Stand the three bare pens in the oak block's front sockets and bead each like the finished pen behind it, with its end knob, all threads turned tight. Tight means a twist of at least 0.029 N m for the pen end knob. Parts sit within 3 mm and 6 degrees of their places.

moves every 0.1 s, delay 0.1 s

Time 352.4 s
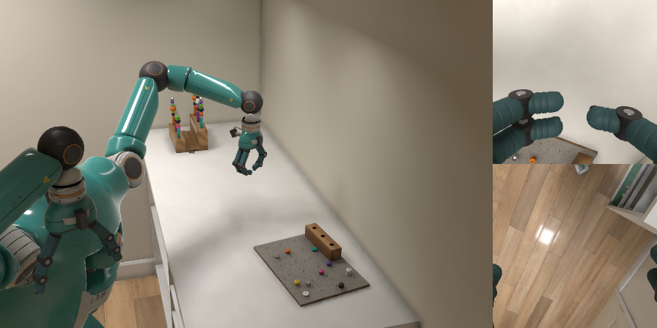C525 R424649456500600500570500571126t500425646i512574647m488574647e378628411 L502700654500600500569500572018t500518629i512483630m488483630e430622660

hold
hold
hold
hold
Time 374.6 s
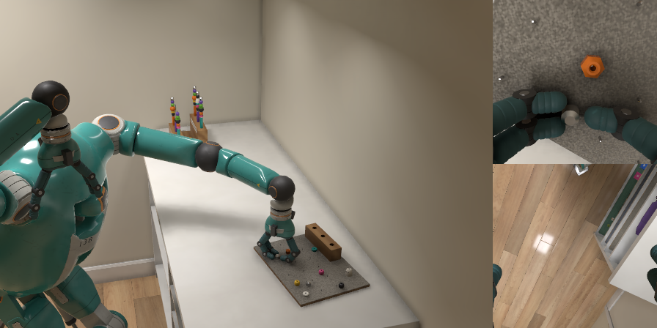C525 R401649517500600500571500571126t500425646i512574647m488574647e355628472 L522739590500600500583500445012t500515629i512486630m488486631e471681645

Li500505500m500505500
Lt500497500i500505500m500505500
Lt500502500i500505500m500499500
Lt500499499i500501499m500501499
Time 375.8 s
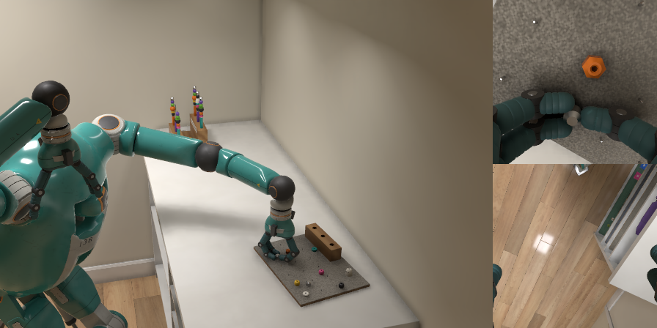C525 R401649517500600500571500571126t500425646i512574647m488574647e355628472 L522738590500600500583500445004t500512628i512491630m488491630e471681645

L497461508500495500500t500499500i500501500m500502499
L490467523500487500500
L484476538500478500500
L481484547500473500500t500498499
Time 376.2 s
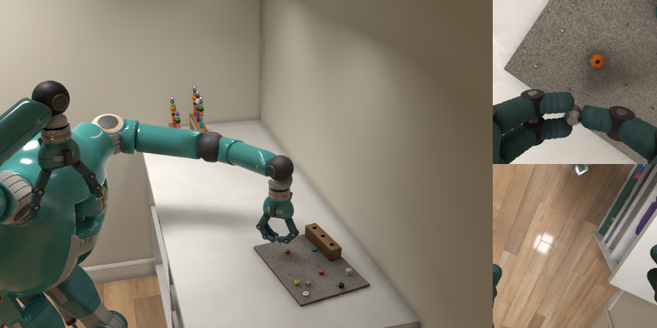C525 R401649517500600500571500571126t500425646i512574647m488574647e355628472 L520723595500600500588500453004t500513629i512491630m488491630e472675652

L480487549501472500500i500502499e494495556
L479489549501471500500t500497499e490492555
L479490548500471500500m500503499e487493552
L479490549500472501500
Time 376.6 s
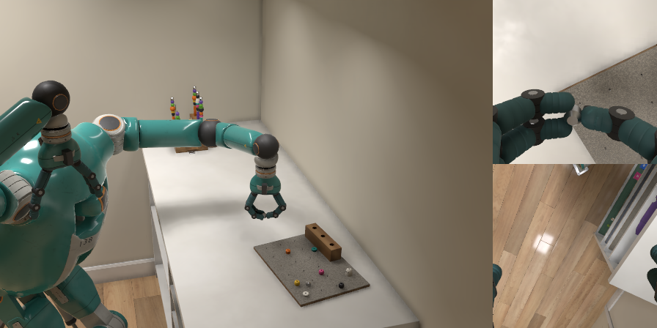C525 R401649517500600500571500571126t500425646i512574647m488574647e355628472 L511717616501600500600499493004t500513629i512492630m488491630e470673677

L479489549500472501500
L479488548500471500500
L479490549500471500500
L479490549500472501500
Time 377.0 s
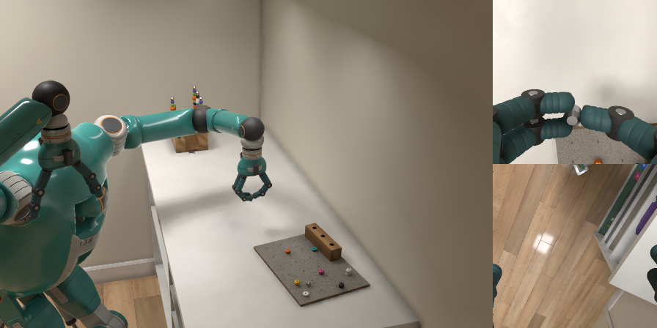C525 R401649517500600500571500571126t500425646i512574647m488574647e355628472 L502713637501600500593499536004t500512629i512491630m488491631e461669699

L479489548500472501500
L479489548501472500500t500498499i500502500m500502499
L479489548501472500500
L479489548500472500500
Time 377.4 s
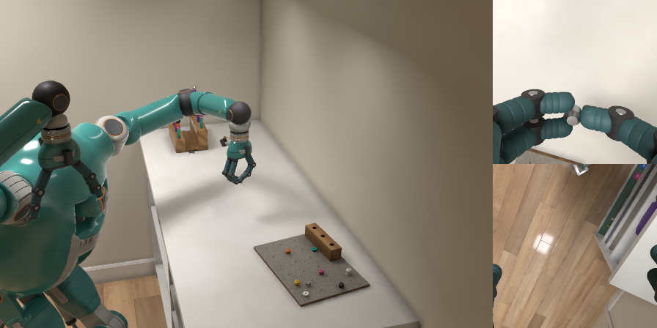C525 R401649517500600500571500571126t500425646i512574647m488574647e355628472 L492708658501600501570499571004t500512629i512492630m488491631e445660716

L479489548500472500500
L479488548500472500500
L479488548500472500500
L480489548500472500500e451461501
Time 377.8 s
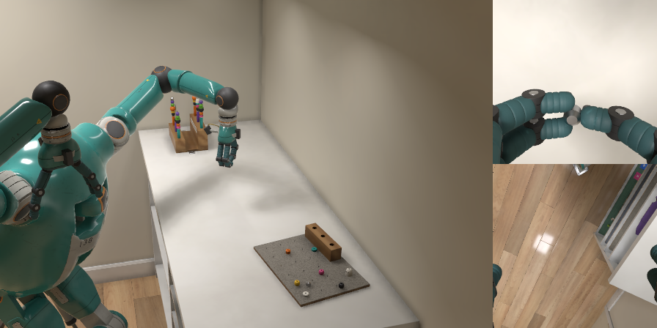C525 R401649517500600500571500571126t500425646i512574647m488574647e355628472 L482704680501600501533499594004t500512629i512492631m488491631e423642726

L479489549500472500500e454468498
L479489550500472499500
L479489549500472499500
L478489548500472500500
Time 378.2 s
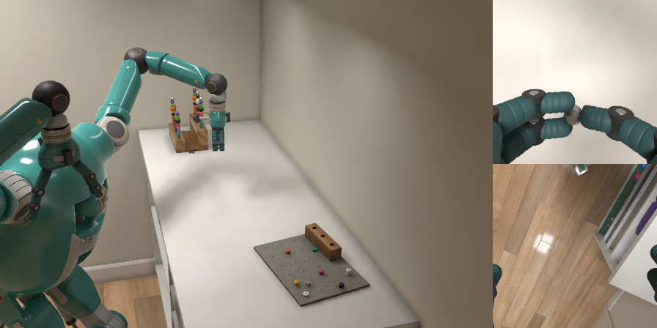C525 R401649517500600500571500571126t500425646i512574647m488574647e355628472 L473699701501600501491499600004t500512629i512492631m488491631e403626724

L479489548500472500500
L479490549500472500500e475490493
L478490549500472500500e479494495
L479489548500472500500e480504502
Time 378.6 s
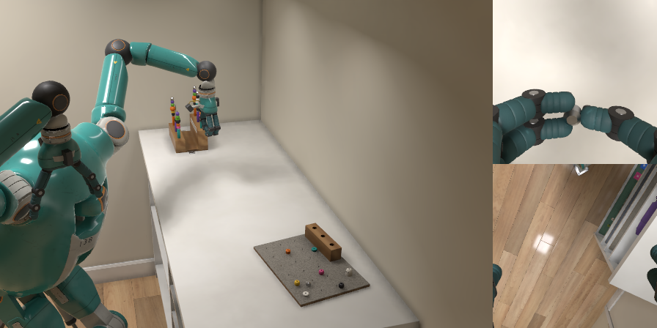C525 R401649517500600500571500571126t500425646i512574647m488574647e355628472 L463694722502600501450500586004t500512629i512492631m488491631e390620720

L479488548500472500500e480519513
L478489549500471500500e480531519
L478491549500471500500e484535519
L477493548500472500500i500502498m500503499e489533515
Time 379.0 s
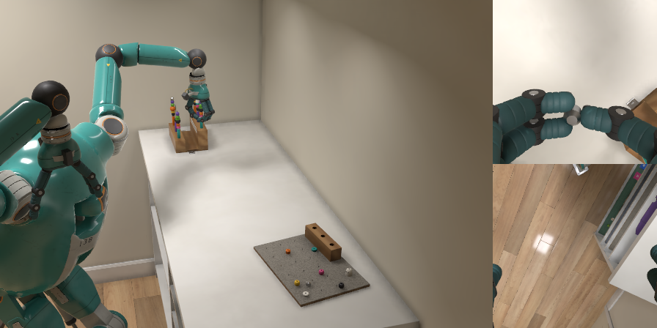C525 R401649517500600500571500571126t500425646i512574647m488574647e355628472 L454689743502600501418501557004t500512629i512492631m488491631e381627725

L478494547500472500500e494523510
L478498548500471500500t500497499e500506503
L479503548500471500500
L479509547500472500500m500503498
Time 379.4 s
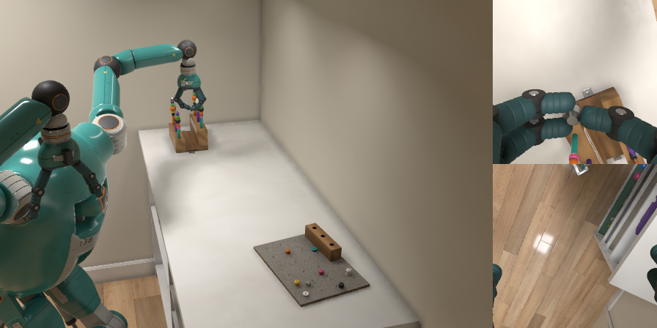C525 R401649517500600500571500571126t500425646i512574647m488574647e355628472 L444687765502600501402502517004t500512629i512492630m488491631e378636729

L480512546500473500500
L481513543500474500500
L483513538501477499500
L487510529501483499500
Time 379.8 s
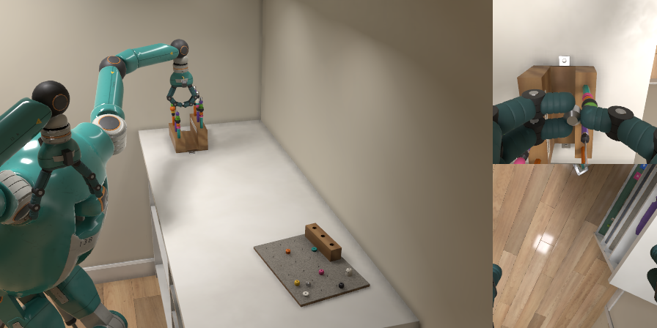C525 R401649517500600500571500571126t500425646i512574647m488574647e355628472 L435692785502600500403502475003t500512629i512492630m488491631e383637730

L491507519500488500500
L496503509
hold
L500500500501500500500
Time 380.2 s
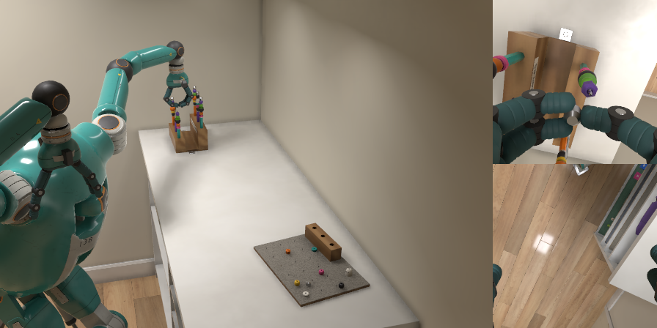C525 R401649517500600500571500571126t500425646i512574647m488574647e355628472 L431695794502600501410502457003t500512629i512492630m488491631e387640732

hold
hold
L497500496500500501500
L494500492501500502500e487498498
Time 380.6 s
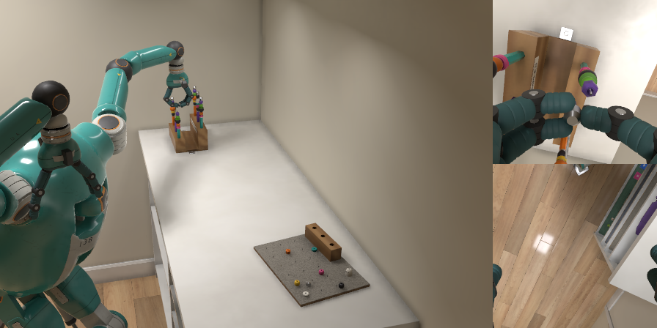C525 R401649517500600500571500571126t500425646i512574647m488574647e355628472 L431695794502600502410503457003t500512629i512492630m488491631e387640732

L494501491501500502500
L496502492
L498504496500500501500
L499505499
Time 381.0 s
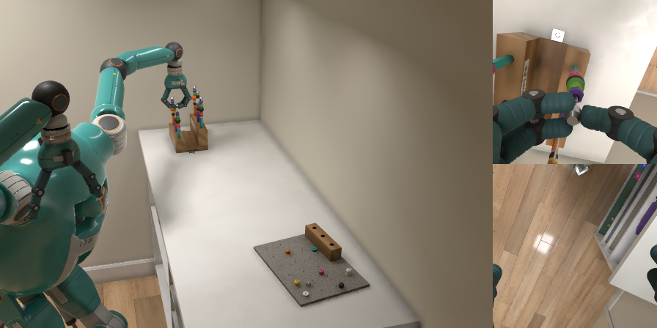C525 R401649517500600500571500571126t500425646i512574647m488574647e355628472 L429696790500600502410501457003t500512629i512492630m488491631e382639731

L500506500
L500506500
L500507500
L500507501
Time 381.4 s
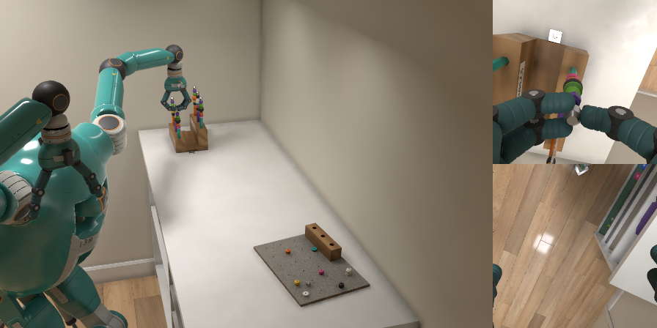C525 R401649517500600500571500571126t500425646i512574647m488574647e355628472 L428698790499600502410500457003t500512629i512492630m488491631e381639731

hold
hold
hold
L500501500500524500500
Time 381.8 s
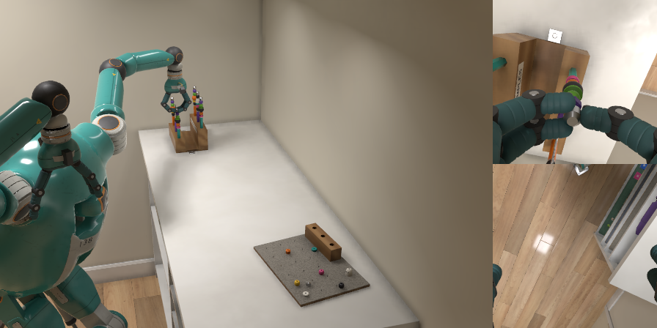C525 R401649517500600500571500571126t500425646i512574647m488574647e355628472 L428700790499600502410501457003t500512629i512492630m488491630e381640731

L500501501500548500500e495507502
L500501501500557500500
L500501502500558500500i500501500e497509502
L500501502500558500500
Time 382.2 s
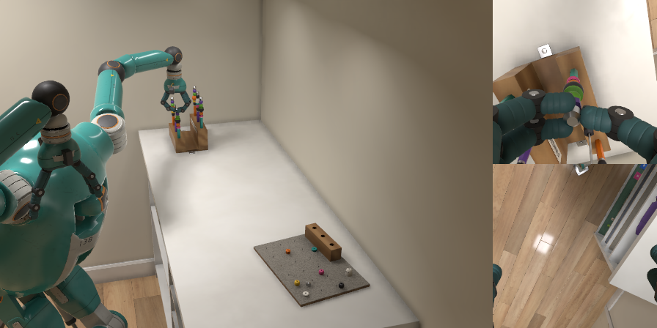C525 R401649517500600500571500571126t500425646i512574647m488574647e355627472 L428700791501600502403500523003t500512629i512492630m488491630e380641732

L501501501500557500500
L501501501500557500500e500509501
L501501501500557500500
L501501501500557499500
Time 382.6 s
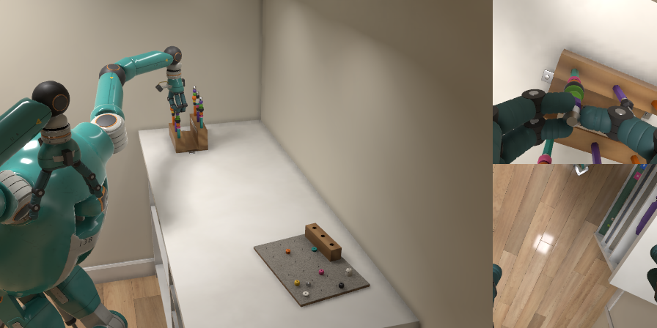C525 R401649517500600500571500571126t500425646i512574647m488574647e355628472 L429700791502600500455501589003t500512629i512492630m488491630e380645733

L501501500500558499500
L501501500500558500500e504507502
L501501501500557500500
L501502501500557500500
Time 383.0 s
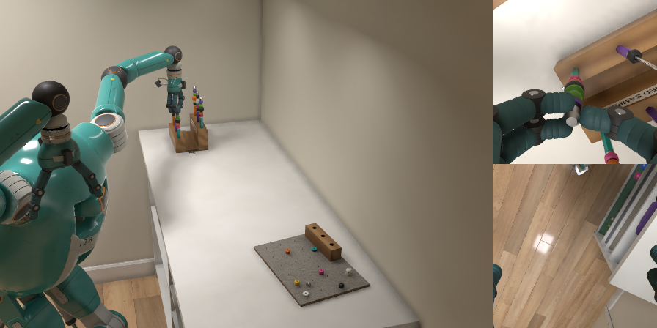C525 R401649517500600500571500571126t500425646i512574647m488574647e355628472 L429700791502600498539501592003t500512629i512492630m488491630e382647733

L501502500501557500500
L501501500500558499500e502505500
L500501500500558499500
L501501499500558500500
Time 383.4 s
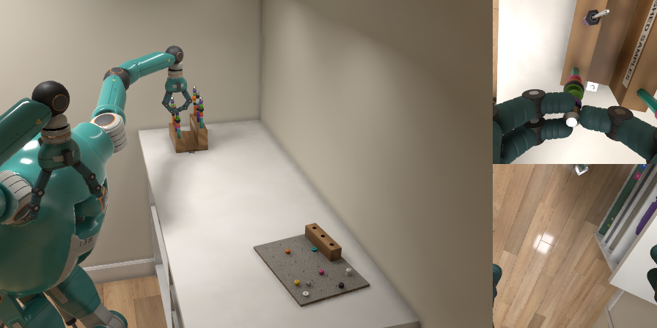C525 R401649517500600500571500571126t500425646i512574647m488574647e355628472 L429700791501600497595500530003t500512629i512492630m488491630e384649734

L500501499501557500500e501503502
L500501500500557500500
L499501500500558500500
L500501500500558500500
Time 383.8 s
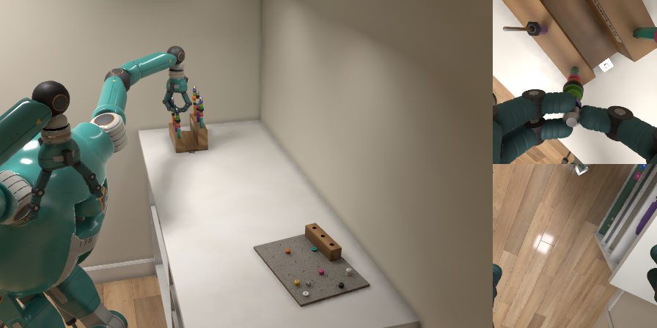C525 R401649517500600500571500571126t500425646i512574647m488574647e355628472 L429700791498600498585501447003t500512629i512492630m488491630e384650734

L499501500500557499500
L499501499500557499500
L499501500500558500500
L500501500500558500500
